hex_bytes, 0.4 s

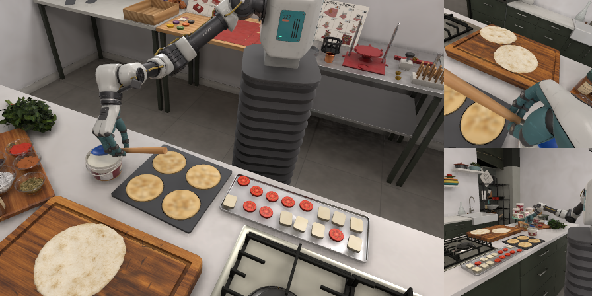R -265 627 717, 34 93 -12, -37 1 -93, 11, tips 15 32 124, 24 58 125, 6 59 125, -10 43 56, -22 42 51. Base. Camera 758, 4 64 77, 100 -6 0

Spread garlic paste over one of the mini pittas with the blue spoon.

7D880A8D77EE8057F0FFF800800800800800800800800800800800800800800800800800800
